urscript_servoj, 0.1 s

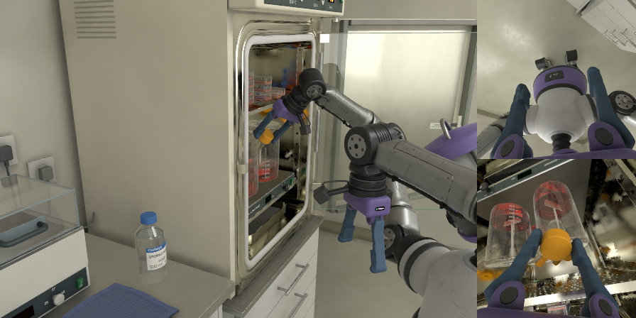R joints 29 134 6 91 -74 94 74, 312 -580 308, 46 -47 -76, 89 29 36, 50. L joints 150 2 -98 77 -30 98 -104, 304 -52 209, 0 0 -100, 0 -100 0, 100. Torso joints 42. Camera 710 555 607, -25 -92 -30, -96 27 -1
servoj([0.5079, 2.3431, 0.1059, 1.5882, -1.2851, 1.6365, 1.2999]) # right
rq_move(128) # right
servoj([2.6201, 0.0300, -1.7123, 1.3509, -0.5260, 1.7162, -1.8166]) # left
rq_move(0) # left
set_torso([0.042])

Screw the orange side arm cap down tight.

servoj([0.5142, 2.3558, 0.0851, 1.5869, -1.2657, 1.6131, 1.7511]) # right
rq_move(178) # right
servoj([2.6197, 0.0285, -1.7123, 1.3483, -0.5259, 1.7175, -1.8171]) # left
